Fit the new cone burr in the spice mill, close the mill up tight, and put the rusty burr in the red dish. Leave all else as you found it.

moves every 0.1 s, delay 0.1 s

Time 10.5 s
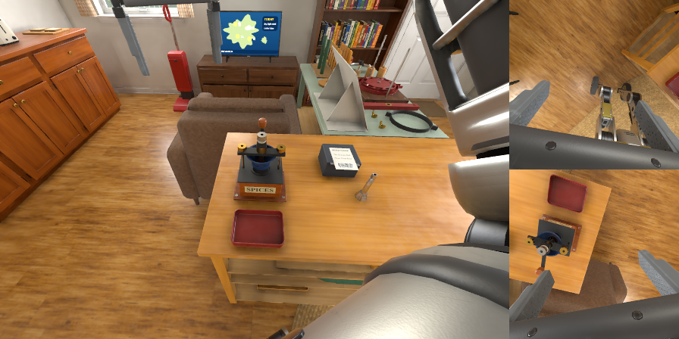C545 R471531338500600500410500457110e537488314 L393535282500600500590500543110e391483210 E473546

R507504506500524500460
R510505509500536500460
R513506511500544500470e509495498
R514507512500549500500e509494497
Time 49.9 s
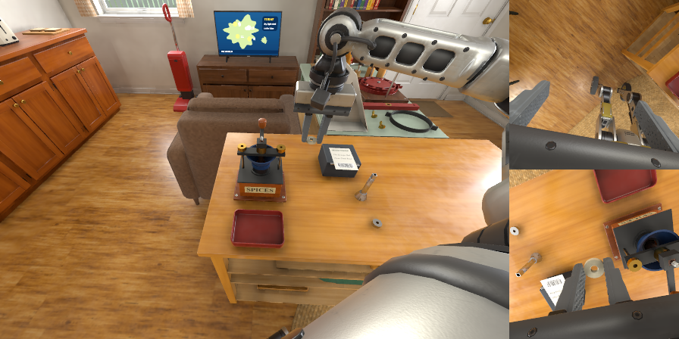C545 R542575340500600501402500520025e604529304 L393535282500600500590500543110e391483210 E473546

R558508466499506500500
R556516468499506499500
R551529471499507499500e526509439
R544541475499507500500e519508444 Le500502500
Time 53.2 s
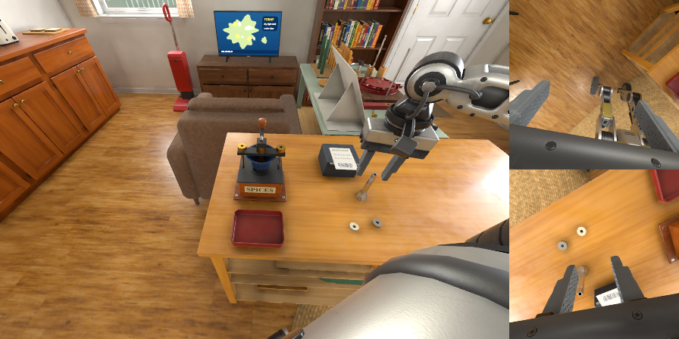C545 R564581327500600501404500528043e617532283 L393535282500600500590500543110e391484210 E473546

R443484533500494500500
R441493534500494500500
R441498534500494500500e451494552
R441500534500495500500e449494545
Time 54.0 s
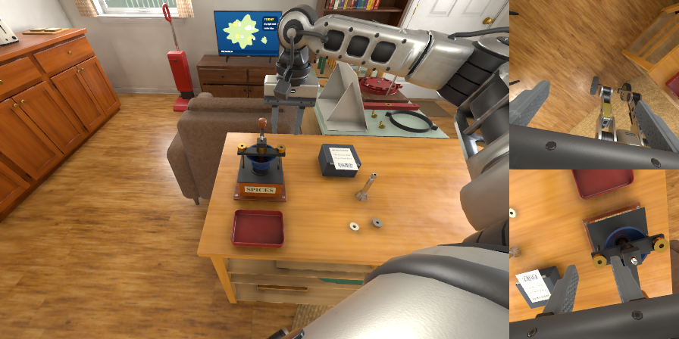C545 R515575356500600500401500511043e575528323 L393535282500600500590500543110e391483210 E473546

R477531514501496500500
R491532507
R499527502
R501521500500500501500
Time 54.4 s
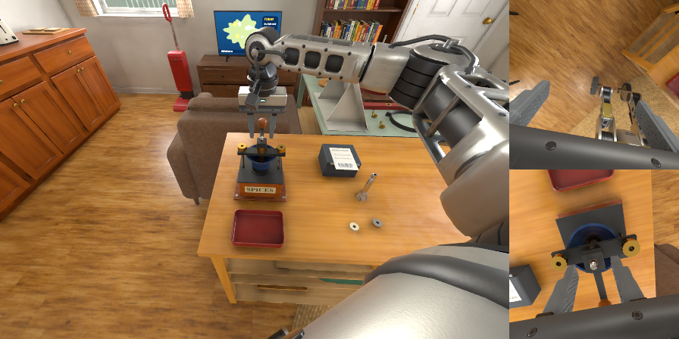C545 R506587361501600500400501507043e569533326 L393535282500600500590500543110e391484210 E473546

R501512500
R501505500
R500501500500500500474
hold
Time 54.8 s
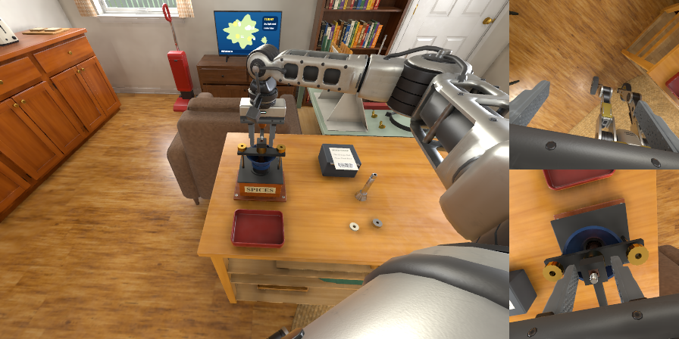C545 R506591361500600500400500507041e569534326 L393535282500600500590500543110e391484210 E473546

hold
hold
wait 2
R500488500
R500475500
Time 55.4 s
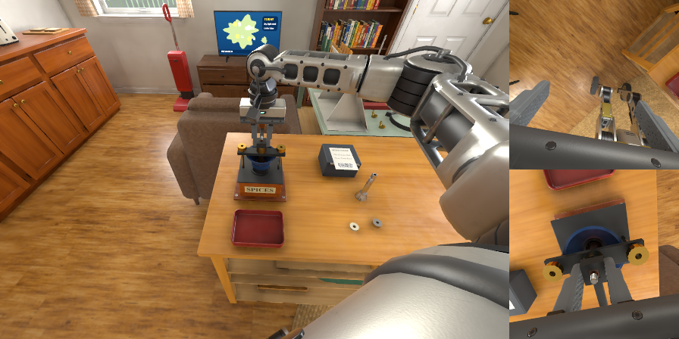C545 R506590361500600500400500507027e569534326 L393535282500600500590500543110e391484210 E473546

R500466500501502500500
R504466499501505500500
R522473492500509500500
R543483483500513500500
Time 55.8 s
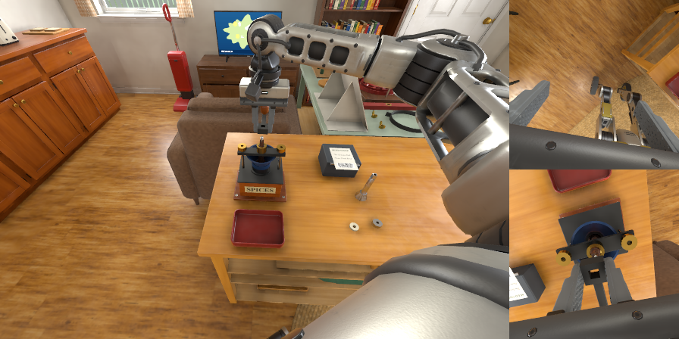C545 R510576360500600500401500514027e573529324 L393535282500600500590500543110e391484210 E473546

R556492478500515500500
R560497476500516500500
R560500476499516500500
R560501476499515500500
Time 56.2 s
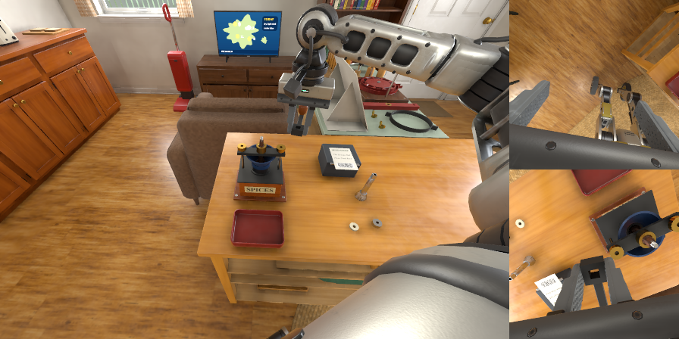C545 R535574349500600501407499537027e596530311 L393535282500600500590500543110e391484210 E473546

R561501476500515500500
R561503475500516499500
R559511476499518499500
R556521478499519500500
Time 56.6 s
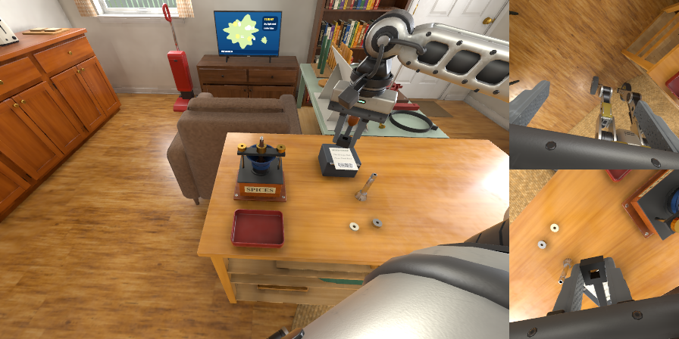C545 R561576339500600500419500558027e613531290 L393535282500600500590500543110e391484210 E473546

R549533481500520500500e523504452
R541544484500520499500e515504460 Le500502500
R529553489500519499500e509500475
R519559493500519500500e503498490
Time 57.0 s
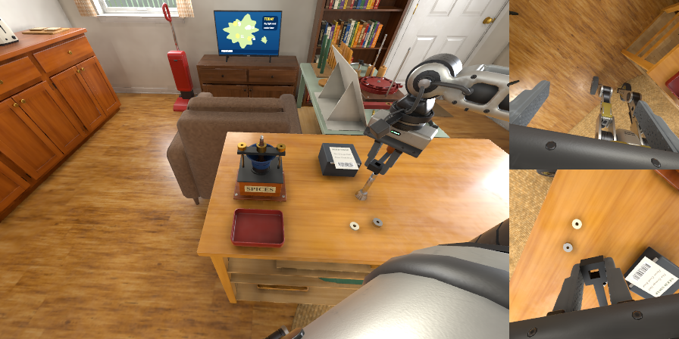C545 R578594331500600500439500580027e620532273 L393535282500600500590500543110e391484210 E473546

R510563496500517500500e499500505 Le501497500
R504563499501516500500e495501517
R500558501501514500500e491501524
R500552500500512499500e489505525
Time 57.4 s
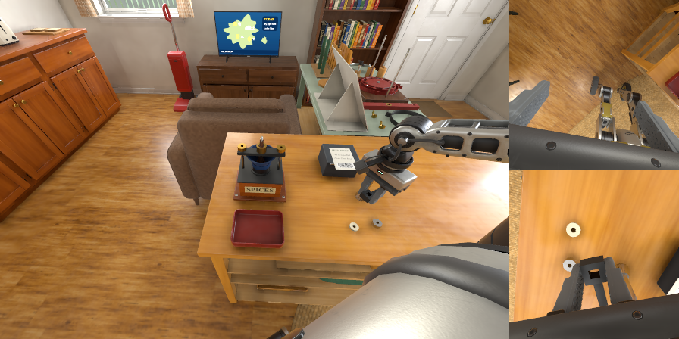C545 R581622330500600500461500592027e618532279 L393535282500600500590500543110e391483210 E473546

R499540500501508499500
R499530500501505500500
R500521500
R500514500
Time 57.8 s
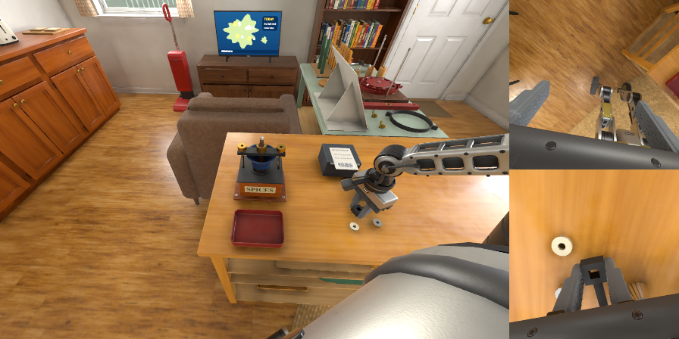C545 R581636330500600500469500595027e615534287 L393535282500600500590500543110e391483210 E473546

R500506500
R500501500
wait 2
R500500500500500500515
hold
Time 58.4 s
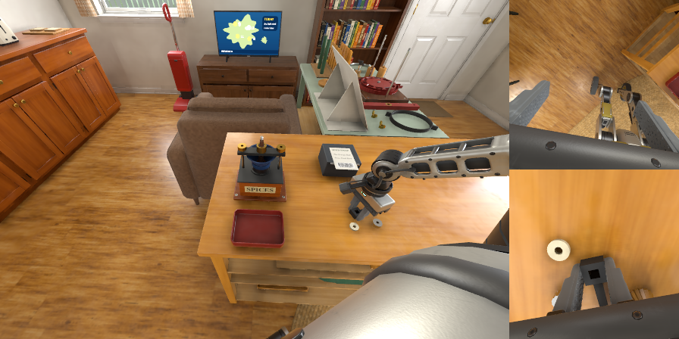C545 R581638330500600500469500595027e614535288 L393535282500600500590500543110e391483210 E473546

hold
hold
R500493500
R500479500
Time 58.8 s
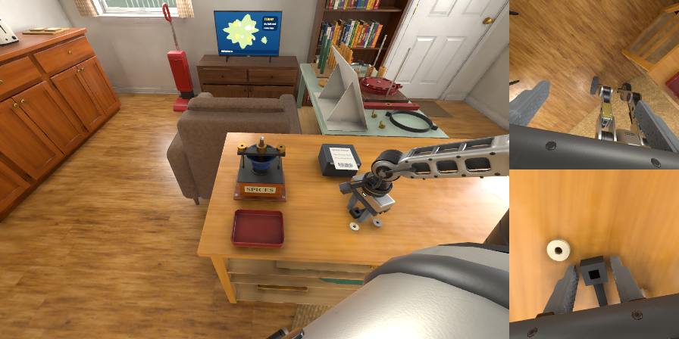C545 R581638330500600500469500595042e615534287 L393535282500600500590500543110e391483210 E473546

R500463500500502500500
R500449500500504500500
R500440500500504500500e511496472
R499437500500505500500e509500474
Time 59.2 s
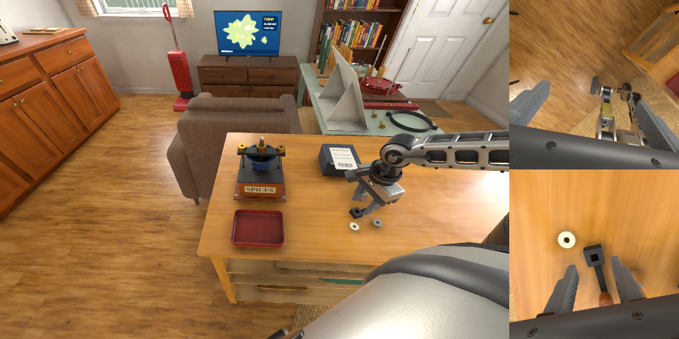C545 R581620330500600501472499596042e619532276 L393535282500600500590500543110e391483210 E473546

R495437502499505500500e505502484
R490437504499505500500e501503498
R481441508500506500500
R469448512500507500500
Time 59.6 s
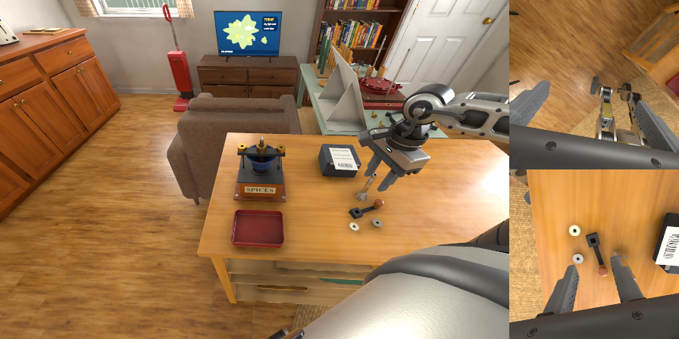C545 R578593331500600501480499598042e620533274 L393535282500600500590500543110e391483210 E473546

R458457517499507500500
R449469521499506500500
R443481523500506500500
R441491523500506500500
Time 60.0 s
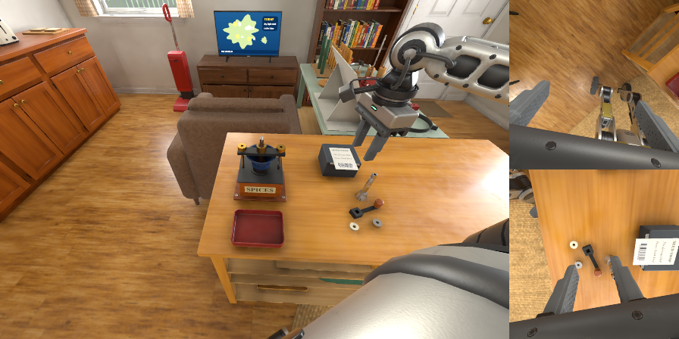C545 R559576339500600500489500599042e611531294 L393535282500600500590500543110e391483210 E473546

R440496523500505500500
R440499524500505500500e454494545
R440500524500505500500e451493540
R440500524501505501500
